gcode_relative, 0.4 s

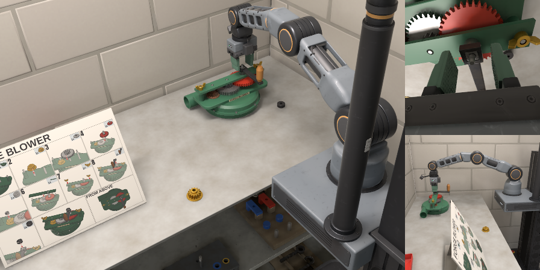R 682 -61 156, 0 0 -100, -2 -100 0, 48. Base. Camera -552 786 1015, 69 -37 -62, -52 -85 -7

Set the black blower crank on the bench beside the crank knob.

G91 G1 X0.2 Y0.1 Z-9.9 A0.0 B0.2 C0.0 S47.7
